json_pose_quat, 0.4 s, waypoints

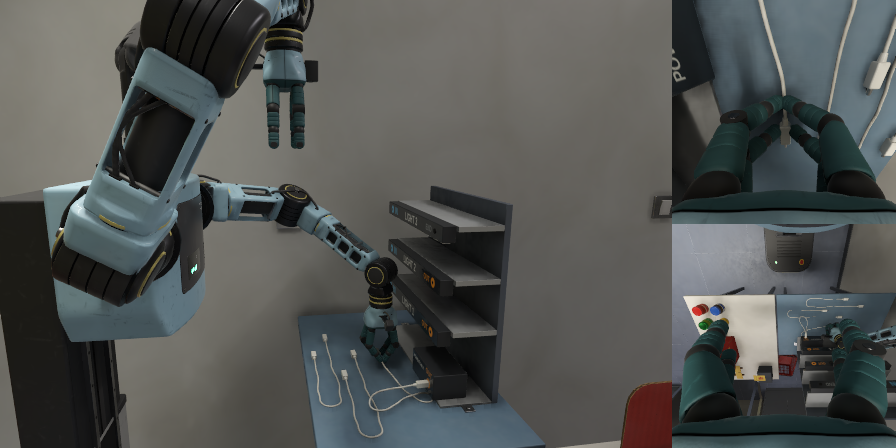R 282 -47 575, 0 0 -100, 0 100 0, 112, tips 19 -66 131, 19 66 131, -19 66 131, -19 -66 131. L 523 241 34, 0 -1 -100, -100 0 0, 0, tips 19 4 131, 19 -7 132, -19 -10 131, -19 13 131. Base. Camera 264 -735 564, 14 97 -18, 99 -14 0
{"right": {"position": [0.282, -0.047, 0.575], "rotation": [0.001, 0.000, -1.000, 0.001], "gripper": 0.112, "thumb": [0.019, -0.066, 0.131], "index": [0.019, 0.066, 0.131], "middle": [-0.019, 0.066, 0.131], "ring": [-0.019, -0.066, 0.131]}, "left": {"position": [0.523, 0.241, 0.034], "rotation": [0.002, 0.708, -0.707, 0.004], "gripper": 0.000, "thumb": [0.019, 0.004, 0.131], "index": [0.019, -0.007, 0.132], "middle": [-0.019, -0.010, 0.131], "ring": [-0.019, 0.013, 0.131]}, "base": [0.000, 0.000, 0.000]}

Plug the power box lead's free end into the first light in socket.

{"right": {"rotation": [0.000, 0.000, -1.000, 0.001]}, "left": {"position": [0.469, 0.282, 0.071], "rotation": [-0.005, 0.525, -0.851, -0.002], "thumb": [0.019, -0.018, 0.118], "index": [0.019, 0.027, 0.109], "middle": [-0.019, 0.022, 0.111], "ring": [-0.019, -0.018, 0.112]}}
